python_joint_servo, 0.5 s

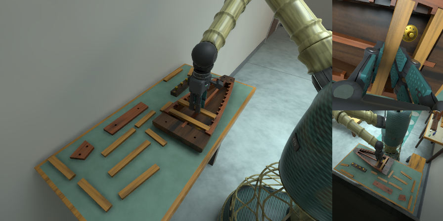R joints 134 42 49 131 -69 -64 -87, 537 -140 82, 0 1 -100, 35 94 0, 23. Torso joints 474. Base. Camera 492 467 587, 22 -71 -67, -96 -29 0
arm.servo_j([2.346, 0.736, 0.855, 2.292, -1.210, -1.125, -1.515])
arm.gripper.move(0.023)
torso.move(0.474)
base.move(0.000, 0.000, 0.000)

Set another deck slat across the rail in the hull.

arm.servo_j([2.332, 0.730, 0.841, 2.297, -1.233, -1.106, -1.503])
arm.gripper.move(0.000)
